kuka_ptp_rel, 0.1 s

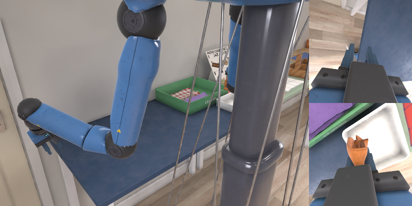R joints 57 21 90 8 -102 -36, 381 -628 966, 19 -6 -98, -32 -95 -1, 20. L joints 35 8 103 22 -103 -26, 473 394 952, 31 -23 -92, 1 -97 24, 32. Torso joints 766. Base. Camera -395 552 1477, 72 -56 -41, -62 -78 -4

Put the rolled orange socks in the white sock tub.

R: PTP_REL {A1 0.06, A2 0.10, A3 -0.27, A4 0.03, A5 0.13, A6 -0.06}
R: GRIP(10.8)
L: PTP_REL {A1 -0.09, A2 -0.05, A3 0.13, A4 -0.05, A5 -0.02, A6 0.09}
